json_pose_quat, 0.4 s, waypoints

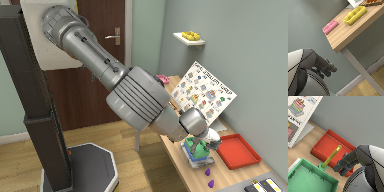R 561 -487 902, 0 3 -100, 100 -9 0, 84, tips 10 1 134, 25 101 136, 7 101 136, -11 44 71. L 245 310 833, 13 5 -99, -99 5 -13, 104, tips 9 10 133, 25 -112 135, 7 -113 135, -11 -113 131. Base. Camera 101 -895 1550, 31 75 -58, 94 -33 6
{"right": {"position": [0.561, -0.487, 0.902], "rotation": [0.012, -0.737, -0.675, -0.010], "gripper": 0.084, "thumb": [0.010, 0.001, 0.134], "index": [0.025, 0.101, 0.136], "middle": [0.007, 0.101, 0.136], "ring": [-0.011, 0.044, 0.071]}, "left": {"position": [0.245, 0.310, 0.833], "rotation": [0.065, -0.689, 0.722, -0.027], "gripper": 0.104, "thumb": [0.009, 0.010, 0.133], "index": [0.025, -0.112, 0.135], "middle": [0.007, -0.113, 0.135], "ring": [-0.011, -0.113, 0.131]}, "base": [0.000, 0.000, 0.000]}

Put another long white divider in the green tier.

{"right": {"position": [0.561, -0.487, 0.906], "rotation": [0.013, -0.737, -0.675, -0.010], "middle": [0.007, 0.100, 0.135]}, "left": {"rotation": [0.064, -0.689, 0.722, -0.027]}}
